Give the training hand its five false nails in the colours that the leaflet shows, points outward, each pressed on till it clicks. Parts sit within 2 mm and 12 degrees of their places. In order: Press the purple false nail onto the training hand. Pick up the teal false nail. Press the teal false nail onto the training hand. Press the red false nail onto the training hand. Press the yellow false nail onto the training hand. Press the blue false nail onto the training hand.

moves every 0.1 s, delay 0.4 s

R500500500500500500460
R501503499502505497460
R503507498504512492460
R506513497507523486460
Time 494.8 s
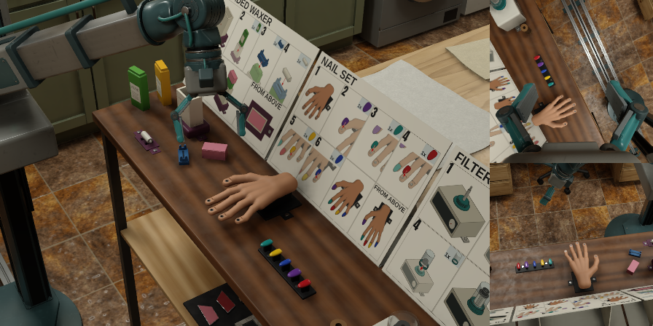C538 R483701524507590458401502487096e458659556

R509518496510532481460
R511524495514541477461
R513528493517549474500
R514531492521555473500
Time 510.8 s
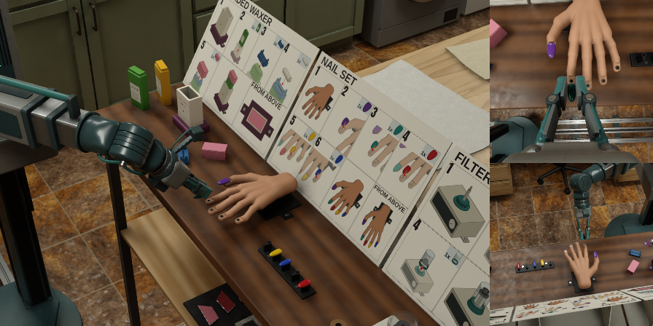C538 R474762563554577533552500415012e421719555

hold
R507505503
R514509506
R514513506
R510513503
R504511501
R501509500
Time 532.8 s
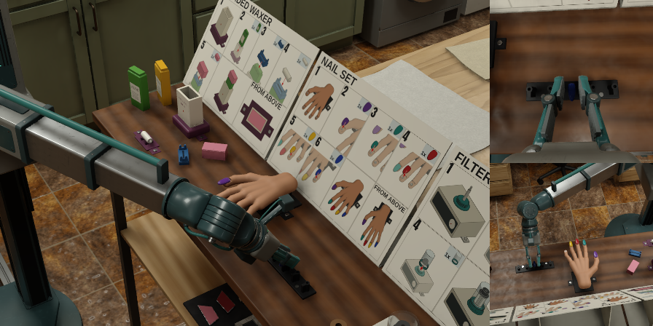C538 R519775524556576534553500415021e466730517

hold
R500500500500500500479
hold
hold
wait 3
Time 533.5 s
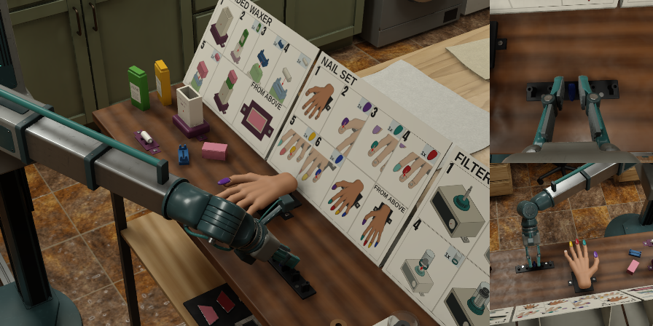C538 R519775524556575535553500415021e466731517

R500496500
R500490500
R499479501
R497468502
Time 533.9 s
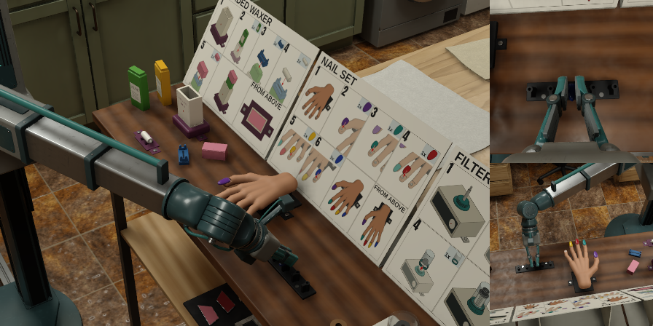C538 R519775524556575535553500415011e466731517

R488462509
R474464520
R460474531
R451486538
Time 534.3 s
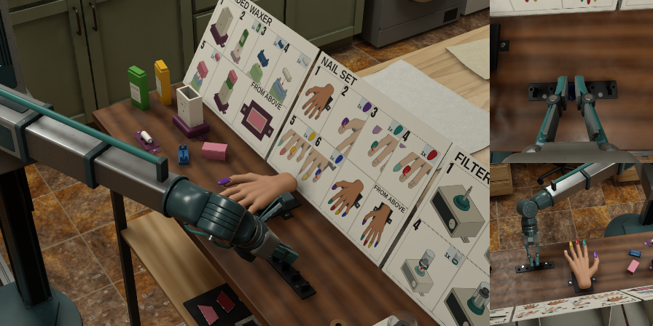C538 R519772524556575535553500415010e466728517

R448496540
R449504539
R455507535
R463508528
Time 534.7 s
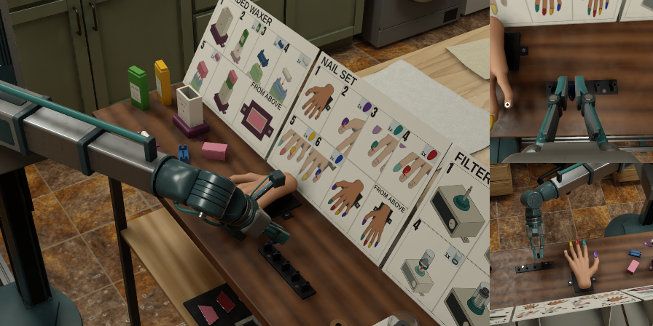C538 R513761528556576535553500415010e460719522

R474507520
hold
R493502505
hold
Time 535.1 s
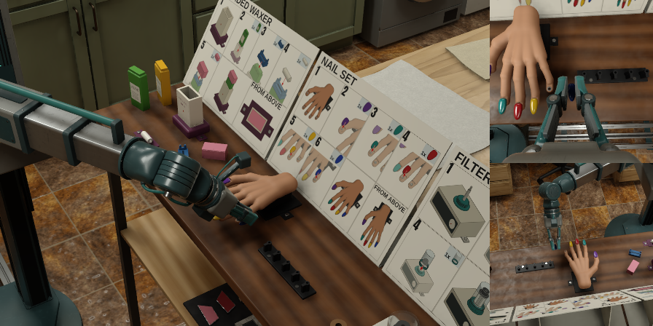C538 R497761541556575535553500415010e444719534

hold
R500500500
hold
hold
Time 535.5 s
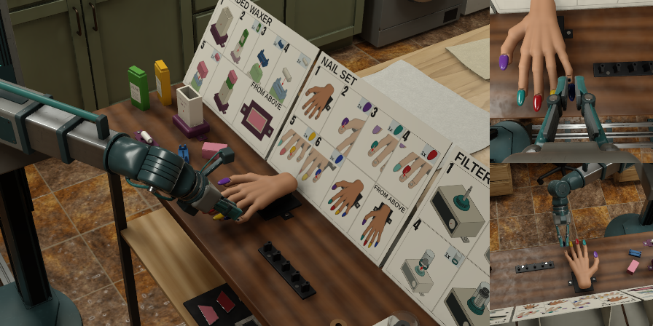C538 R491763546556575535553500415010e438720539

R506505506
R511510510
R512513510
R508513507
R503511503
R500509501
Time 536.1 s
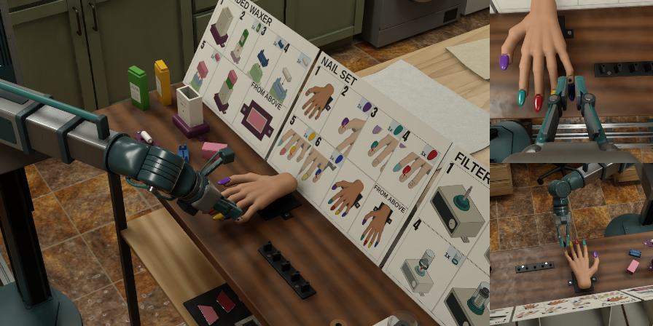C538 R491763547556575535553500415010e438720539

R500507500
hold
hold
hold
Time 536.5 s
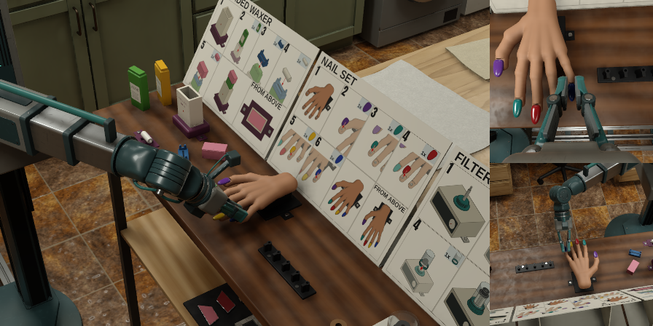C538 R494767549556575535553500415010e441724541

R500504500
R500506500
R500507500
R500508500
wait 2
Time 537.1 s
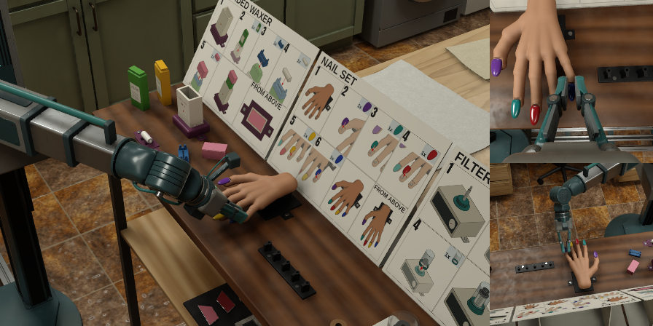C538 R494768549556575535553500415010e440725541

R501505500
R501502500
R501500500
R501499500
hold
R500498500
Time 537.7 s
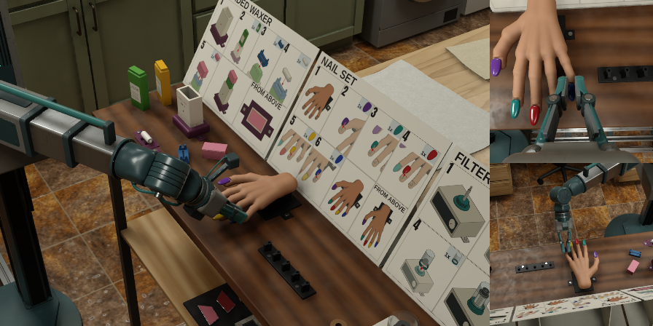C538 R494768549556575535553500415010e440725541

hold
hold
R500498500500500500510
R500498500500500500506
hold
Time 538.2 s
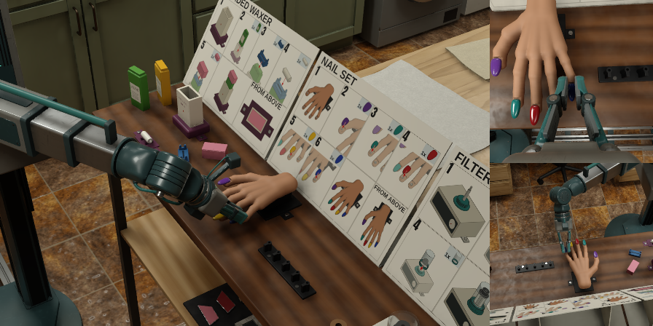C538 R494768549555576535553500415010e441725541

hold
R500498499
R500491500
R498481498
R493472496
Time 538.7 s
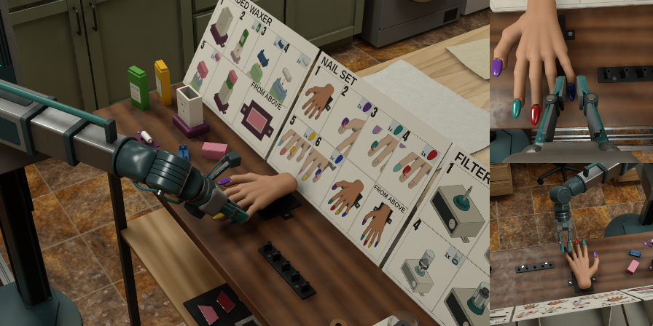C538 R494768549555576535553500415017e441724541

R486465491500500500540
R477462485500500500540
R469462481500500499540
R464463478500500499540
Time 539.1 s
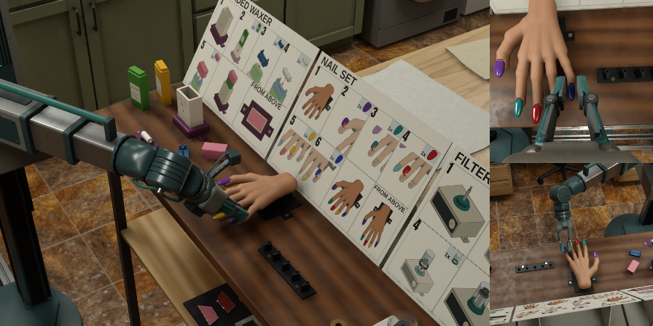C538 R494765549555576535553500415017e441722541

R464466478500500500540
R468470480500500500540
R476478485500500500540
R486487491500500500530
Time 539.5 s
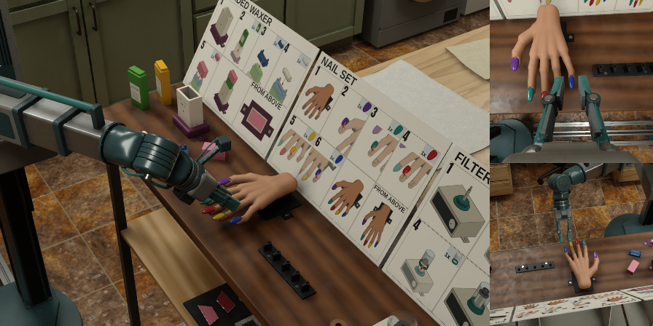C538 R488754545556576535553500415026e435713538

hold
hold
R500500499
hold
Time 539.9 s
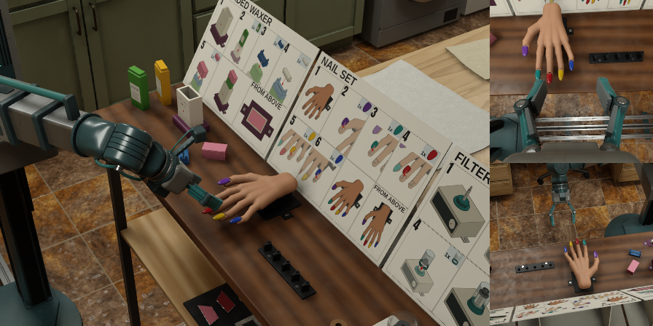C538 R477744539556575534553500415080e426705534

hold
hold
hold
hold
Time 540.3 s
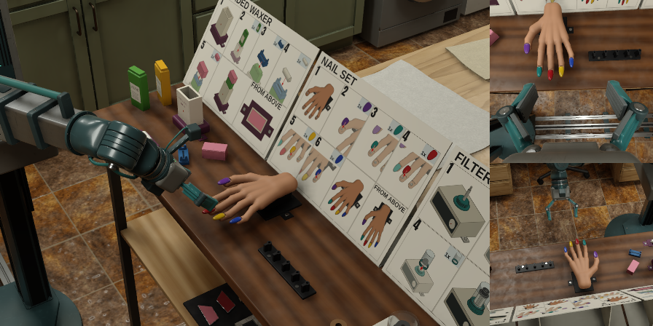C538 R476743538556575534553500415096e424704533

hold
hold
hold
hold
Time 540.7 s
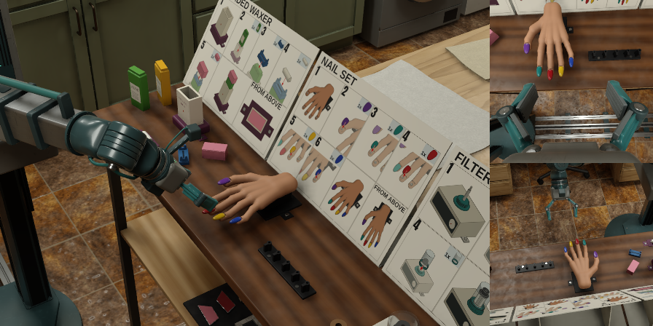C538 R476743538556576534553500415096e424704533

hold
hold
hold
hold
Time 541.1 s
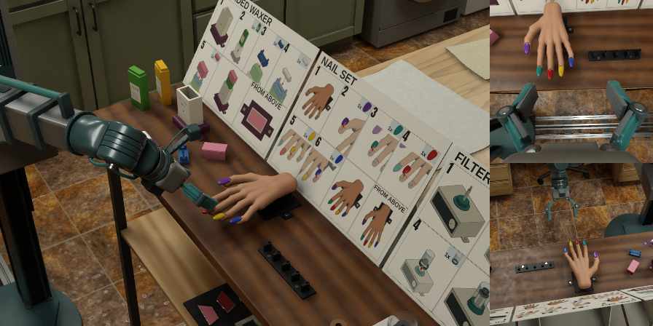C538 R476743538556576534553500415096e424704533

done
